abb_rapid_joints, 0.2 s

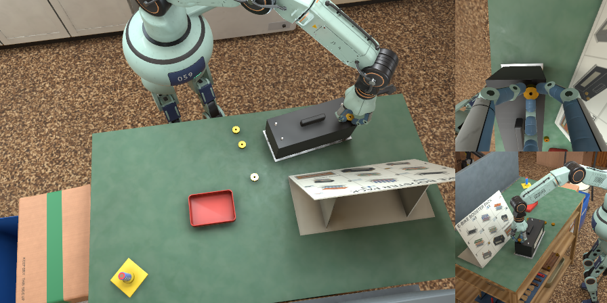R joints -30 56 57 -1 64 75, 574 332 119, -1 1 -100, 71 -70 -1, 20, tips 0 -18 146, 15 9 146, -15 8 146. Torso joints 321. Base. Camera 850 -241 1097, -35 18 -92, 51 86 -3
MoveAbsJ [-29.7,55.7,56.8,-1.3,64.0,74.8], vmax, fine, tool0;
g_MoveTo 19.5;
Set_thumb [0.0,-18.4,145.8];
Set_index [15.3,9.1,146.1];
Set_middle [-15.1,8.0,146.1];
Set_torso [320.5];
Set_base [0.0,0.0,0.0];

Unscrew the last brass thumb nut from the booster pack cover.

MoveAbsJ [-29.7,55.7,56.6,-1.5,64.3,45.5], vmax, fine, tool0;
g_MoveTo 5.0;
Set_thumb [0.0,-9.5,142.0];
Set_index [2.6,1.1,139.2];
Set_middle [-1.3,1.9,139.2];
Set_base [0.0,0.2,0.0];
